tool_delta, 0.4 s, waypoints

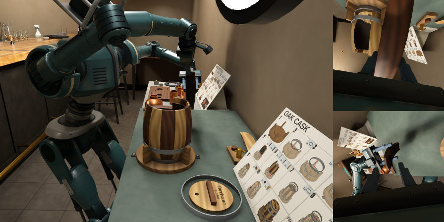R 106 183 1006, 17 76 63, -19 65 -73, 46. L 128 302 1084, -3 41 -91, 99 -9 -7, 48. Base. Camera 531, 1 36 93, 100 -4 0

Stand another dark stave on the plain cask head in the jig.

R502500551500500501500 L500500500500500500491 B500500500
